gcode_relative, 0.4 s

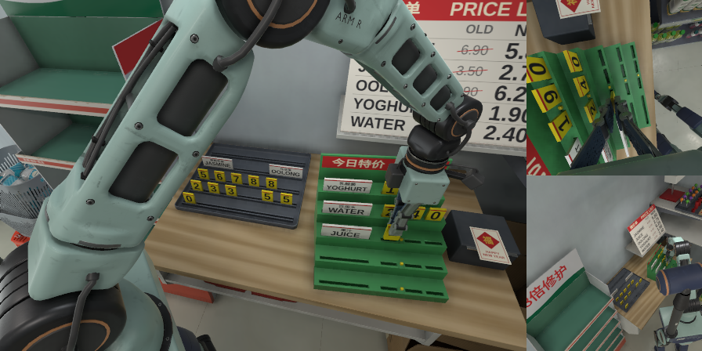R 577 -51 145, 0 0 -100, -64 -77 0, 5. Base. Camera 155 -230 658, 36 64 -68, 85 -53 -5

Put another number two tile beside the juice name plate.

G91 G1 X2.4 Y1.3 Z-2.9 A0.0 B0.0 C0.0 S0.0
